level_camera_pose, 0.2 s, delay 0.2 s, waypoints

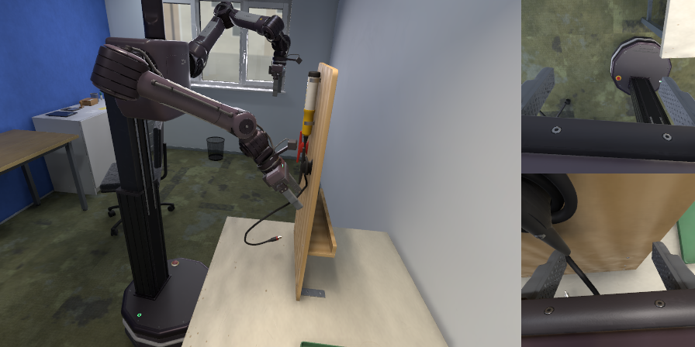R 133 404 701, 66 75 -6, -9 0 -100, 90. L 89 198 1319, 0 100 0, -21 0 -98, 110. Base. Camera 760, 2 43 90, 100 -6 0
R533601425566575494491500400090 L522550580500600500479500402110 B500500500

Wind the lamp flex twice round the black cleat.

R524590426567574494492500400090
